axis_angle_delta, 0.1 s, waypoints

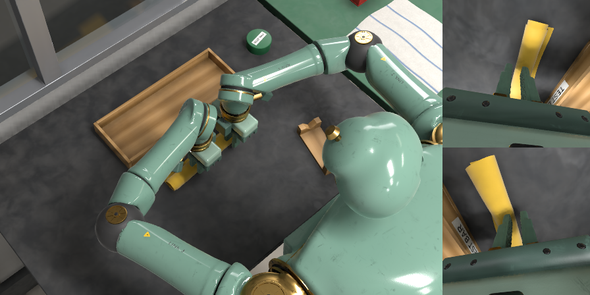R 486 -49 37, 0 0 -100, -100 -8 0, 16. L 478 66 49, 2 -2 -100, 100 9 1, 16. Base. Camera -79 510 1363, 37 -34 -87, -64 -77 3

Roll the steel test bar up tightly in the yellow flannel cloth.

right position: 1.2 0.0 -0.2; rotation: -0.11 0.30 -0.95 0.5; gripper: 1.6
left position: 1.1 0.1 -1.0; rotation: 0.09 0.98 -0.15 0.3
base: 0.0 0.0 0.0
